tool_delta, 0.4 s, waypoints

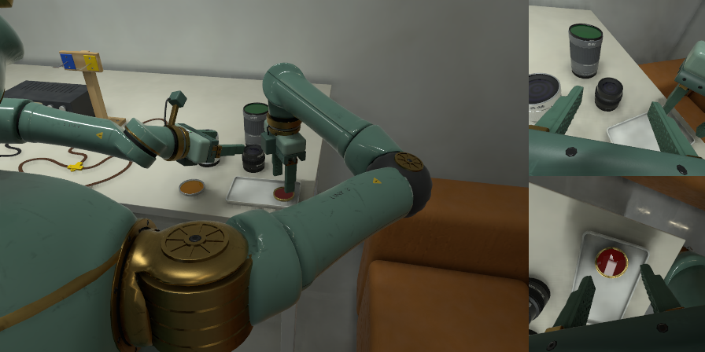R 35 481 671, 0 100 -1, 35 -1 -94, 57. L -93 422 728, 63 38 67, 73 0 -69, 80. Camera 1319, -1 58 82, 100 1 0

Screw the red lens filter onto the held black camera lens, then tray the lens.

R503493505501501500500 L472495550500500500500
